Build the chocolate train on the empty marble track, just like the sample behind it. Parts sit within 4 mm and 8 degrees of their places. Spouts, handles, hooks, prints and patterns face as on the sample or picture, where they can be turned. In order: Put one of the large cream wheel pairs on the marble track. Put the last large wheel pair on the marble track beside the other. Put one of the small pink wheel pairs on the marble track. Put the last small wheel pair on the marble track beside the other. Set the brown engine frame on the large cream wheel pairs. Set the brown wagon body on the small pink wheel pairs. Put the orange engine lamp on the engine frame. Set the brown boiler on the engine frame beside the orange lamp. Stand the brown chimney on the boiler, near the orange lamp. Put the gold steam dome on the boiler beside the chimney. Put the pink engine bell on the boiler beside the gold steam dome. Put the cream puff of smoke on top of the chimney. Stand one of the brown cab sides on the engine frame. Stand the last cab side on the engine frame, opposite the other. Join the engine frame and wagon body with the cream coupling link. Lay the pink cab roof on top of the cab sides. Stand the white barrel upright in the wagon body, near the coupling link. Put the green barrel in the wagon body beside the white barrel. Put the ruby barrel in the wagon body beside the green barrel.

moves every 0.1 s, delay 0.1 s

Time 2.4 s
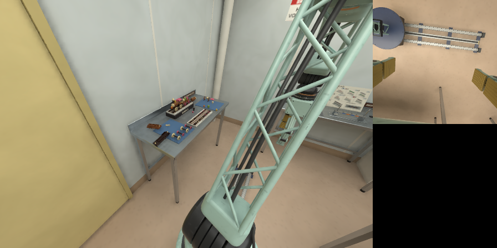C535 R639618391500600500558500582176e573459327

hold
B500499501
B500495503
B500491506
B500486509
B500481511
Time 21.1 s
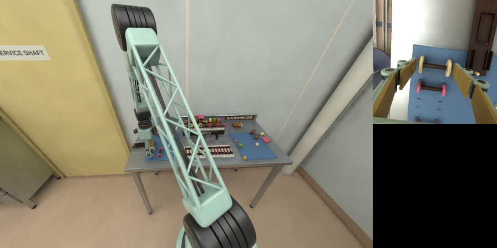C535 R430686424500600500494500600092e458495379

hold
hold
hold
R500500500500500500479
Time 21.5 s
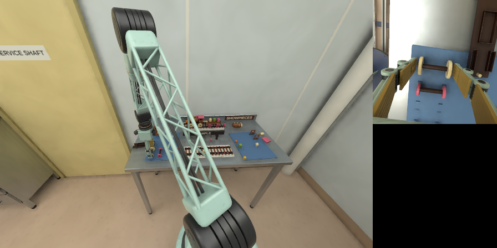C535 R430687424500600500494500600092e457497380

hold
hold
hold
hold
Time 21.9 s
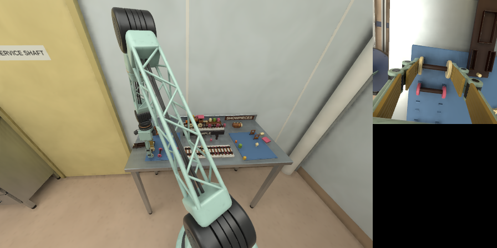C535 R430687424500600500494500600075e457497380

hold
R500500500500500500495
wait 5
R500493500
R502485500
R511476500
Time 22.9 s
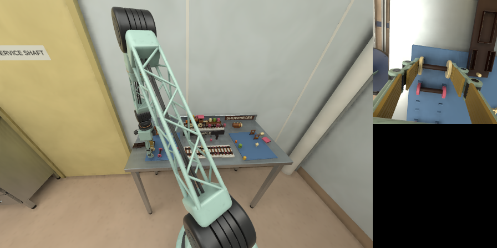C535 R430686424500600500494500600074e458496379

R523472502
R538477502
R548485503
R554493504
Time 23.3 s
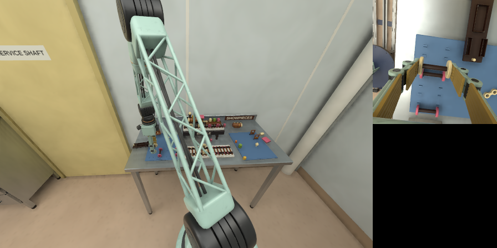C535 R439676425499600501494499600074e467487376

R556496503
R556499503
R556500502
R556500503
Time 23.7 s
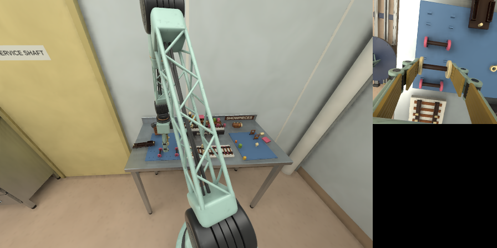C535 R464673426498600500494500600074e483483377

R555500503
R555501503
R555502503
R554503503
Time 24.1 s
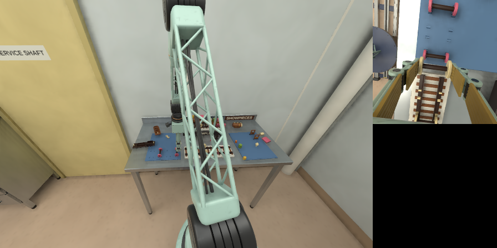C535 R488673428498600500494500600074e500481380

R551504503
R542506502
R532508501
R518508501
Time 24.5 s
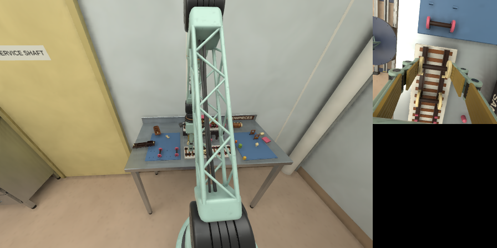C535 R510675429498600500494500600074e514482383

R508507501
R502504500
hold
R500500500
